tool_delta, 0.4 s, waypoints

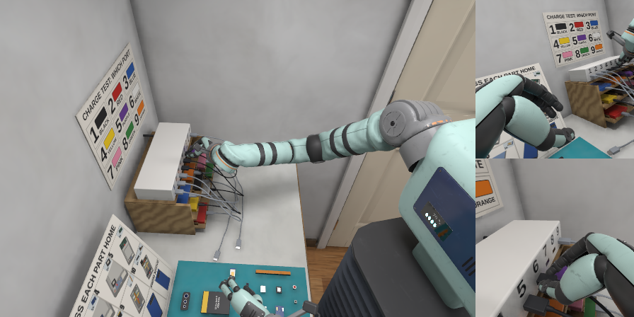R -155 681 702, -78 62 11, 11 -3 99, 3, tips 13 29 104, 13 50 105, 5 38 53. L 5 667 264, -17 69 70, 84 47 -26, 26, tips 13 -20 104, 18 -58 105, 4 -58 105. Base. Camera 875, 0 71 70, 100 0 0

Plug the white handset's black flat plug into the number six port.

R497500500501500499497t505512496i503485494m500500500 L499500500500500500501t500500500i500500500m500501500 B500501500
